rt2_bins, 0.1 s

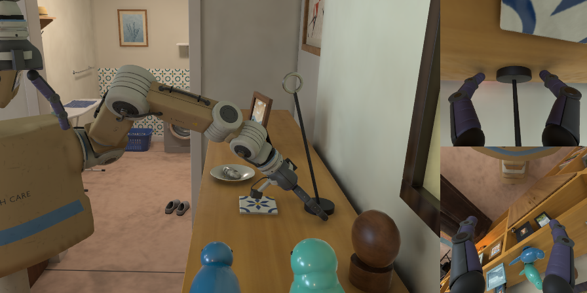R 284 7 1622, 0 0 -100, 0 100 0, 126, tips 0 -74 146, 0 74 147. L 509 561 1382, 35 59 -72, -86 51 0, 98, tips 0 55 146, 0 -60 146. Camera 980 -194 1797, -69 66 -30, 69 72 1

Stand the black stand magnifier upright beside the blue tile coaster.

0 128 128 128 128 128 128 0 128 128 128 128 128 128 127 129 128 128 129 108 74 128 128 128 128 130 128
